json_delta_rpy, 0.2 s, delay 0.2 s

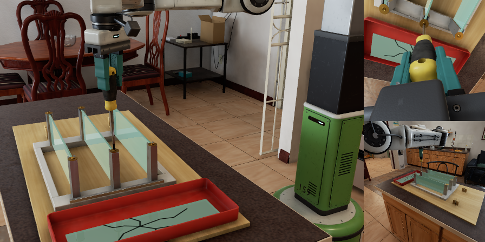R 870 237 306, 0 -1 -100, -86 -51 1, 31. Base. Camera 1110 1123 551, -40 -85 -35, -90 43 1

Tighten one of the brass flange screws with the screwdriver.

{"arm": {"position": {"x": 0.2, "y": 0.2, "z": 0.3}, "rotation": {"roll": -0.2, "pitch": -0.4, "yaw": 23.9}, "grip": 0.23}}
